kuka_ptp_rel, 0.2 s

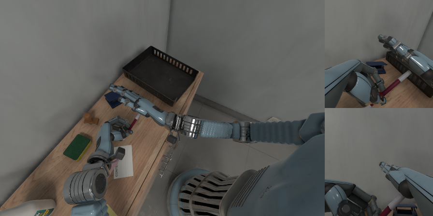R joints 28 10 -40 113 -16 -47 80, 537 150 952, 24 75 -62, 94 -2 35, 55, tips 60 140 61, 29 204 87, 5 218 92, -19 206 88, -44 175 77. L joints 16 52 -3 115 75 -60 41, 503 164 924, -24 -69 -69, -97 17 17, 3, tips 17 -78 125, 25 -98 127, 6 -97 127, -11 -97 122, -28 -97 106. Torso joints 362. Camera 281 226 1448, 35 -37 -86, -66 -75 6

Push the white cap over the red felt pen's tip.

R: PTP_REL {A1 1.14, A2 -0.10, A3 -2.44, A4 -2.64, A5 -3.23, A6 0.83, A7 4.25}
R: GRIP(54.4)
R: SET_thumb({thumb_x -1.0, thumb_y 0.2, thumb_z -0.1})
L: GRIP(0.4)
